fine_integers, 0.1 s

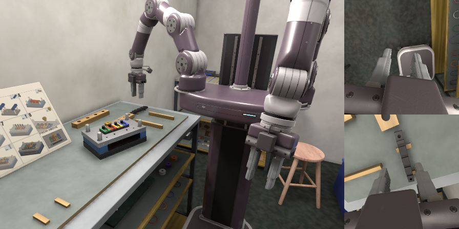R -77 -552 124, 2 1 -100, -18 -98 -1, 46. L 422 134 149, 21 -6 -98, -32 -95 -1, 36. Base. Camera 880 113 462, -84 -39 -36, -43 90 3
-7656,-55249,12433,-31162,2856,-271,4558,42235,13365,14919,30533,-4971,3410,3642,0,0,0

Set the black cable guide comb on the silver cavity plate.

-9541,-55675,12414,-31345,1614,-44,4558,42224,13381,14920,30535,-4964,3406,3642,-1,-1,-1
